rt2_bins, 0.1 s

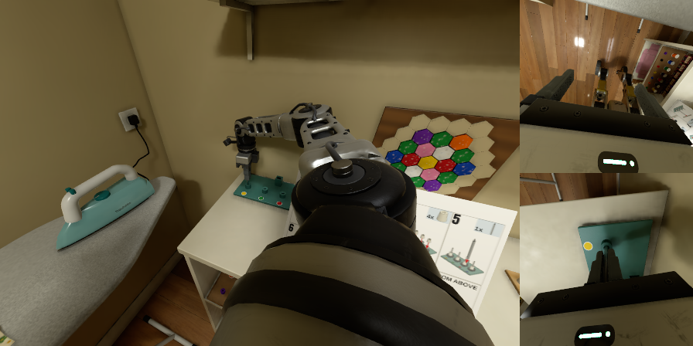R 379 -635 75, 0 0 -100, 17 -99 0, 7. L 339 150 309, 0 0 -100, 0 -100 0, 110. Base. Head -66 35. Camera 75 -79 539, 33 -74 -58, -91 -41 0

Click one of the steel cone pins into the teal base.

0 128 128 126 128 128 128 255 128 128 128 128 128 128 0 128 128 128 128 128
